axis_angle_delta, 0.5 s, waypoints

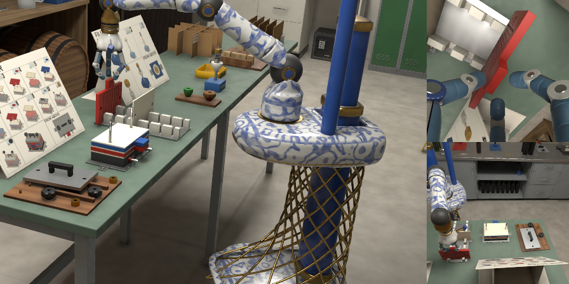R 647 -142 1015, 0 -1 -100, 86 -51 0, 31, tips 0 -24 147, 20 12 146, -21 11 146. Base. Camera 775 1931 1635, -23 -90 -38, -97 21 8

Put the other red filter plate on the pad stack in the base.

position: 0.1 0.0 -1.9; rotation: -0.50 -0.84 0.21 0.1; gripper: 3.1; thumb: 0.0 0.0 0.0; index: 0.0 0.0 0.0; middle: 0.1 0.0 0.0
